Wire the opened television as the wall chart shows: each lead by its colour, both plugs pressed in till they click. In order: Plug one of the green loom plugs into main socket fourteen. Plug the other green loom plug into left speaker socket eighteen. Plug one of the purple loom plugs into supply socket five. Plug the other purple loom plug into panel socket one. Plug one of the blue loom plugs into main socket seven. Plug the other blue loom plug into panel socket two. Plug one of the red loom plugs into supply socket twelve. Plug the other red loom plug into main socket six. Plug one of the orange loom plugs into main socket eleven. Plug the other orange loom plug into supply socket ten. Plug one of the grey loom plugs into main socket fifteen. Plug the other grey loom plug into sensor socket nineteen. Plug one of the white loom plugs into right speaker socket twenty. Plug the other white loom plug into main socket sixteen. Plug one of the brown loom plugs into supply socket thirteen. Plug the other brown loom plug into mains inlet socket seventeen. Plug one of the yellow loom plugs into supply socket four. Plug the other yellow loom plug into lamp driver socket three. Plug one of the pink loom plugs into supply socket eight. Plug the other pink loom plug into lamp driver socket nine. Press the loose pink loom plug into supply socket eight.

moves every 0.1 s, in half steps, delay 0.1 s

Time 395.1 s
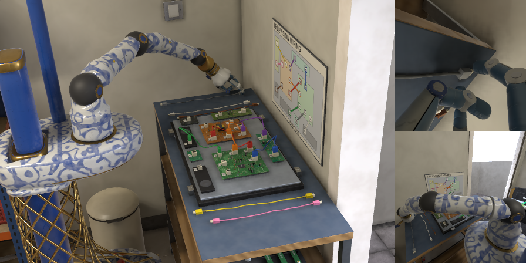C529 R525766800564576513574434513041t500528602i524514646m475514647e428682745

hold
hold
hold
Ri492495502m508495502
hold
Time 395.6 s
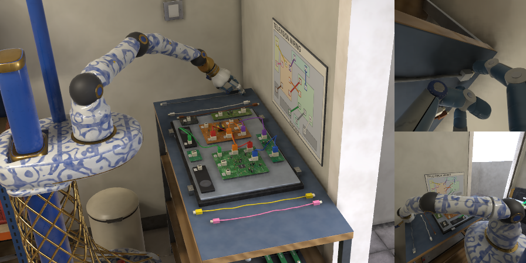C529 R525766800564576513574434514041t500528602i524514646m475514647e428683745

Rm508495501
Ri491495500m511494499
Ri489494498m512494497
Rm512493497
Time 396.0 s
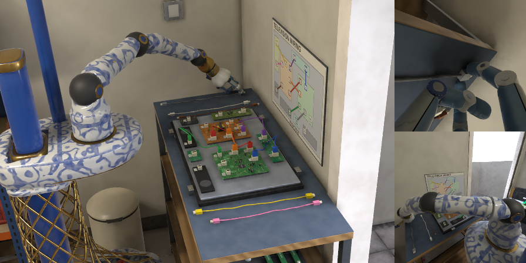C529 R525766799564575513574434513025t500528603i514508649m486509649e428683745

Ri489494497m513492496
Ri487493495m513493495
hold
Ri487494494
hold
